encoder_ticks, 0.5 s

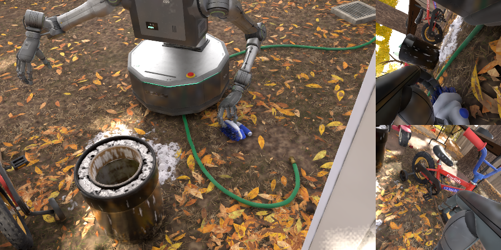R joints 24 63 123 57 -94 35, 567 -452 397, 0 0 -100, 100 0 0, 114, tips 18 -13 147, 25 124 148, 5 125 149, -15 125 145, -33 123 122. L joints -48 21 126 39 -17 -55, 259 397 63, 49 31 -82, -81 52 -29, 61, tips 18 -16 148, 28 -95 149, 8 -94 149, -11 -48 72, -25 -48 65. Torso joints 78. Camera 1436 763 1205, -65 -34 -68, -40 91 -7
2322,2766,3447,2702,981,2450,114,18,-13,147,25,124,148,5,125,149,-15,125,145,-33,123,122,1498,2291,3478,2490,1857,1420,61,18,-16,148,28,-95,149,8,-94,149,-11,-48,72,-25,-48,65,78

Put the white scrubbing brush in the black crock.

2322,2766,3447,2702,981,2450,114,18,-13,147,25,124,148,5,125,149,-15,125,145,-33,123,122,1597,2412,3563,2426,1790,1721,46,21,-45,143,27,-80,147,8,-80,146,-12,-50,67,-25,-49,61,78
